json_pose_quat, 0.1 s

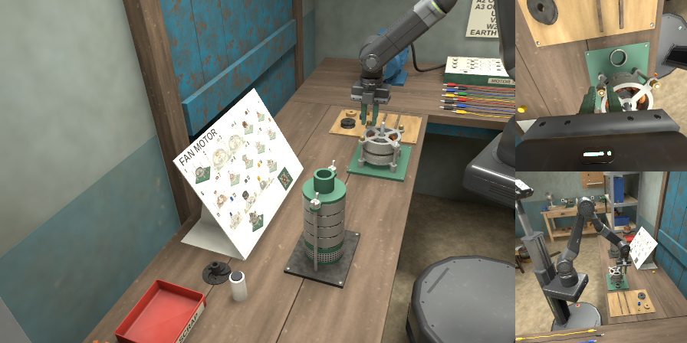R 471 150 121, 0 0 -100, -94 -33 0, 21. Base. Camera -145 1156 726, 63 -54 -56, -69 -72 -9
{"arm": {"position": [0.471, 0.150, 0.121], "rotation": [0.002, 0.816, -0.579, 0.000], "gripper": 0.021}, "base": [0.000, 0.000, 0.000]}

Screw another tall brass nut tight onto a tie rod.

{"arm": {"rotation": [0.002, 0.931, -0.364, 0.000]}}
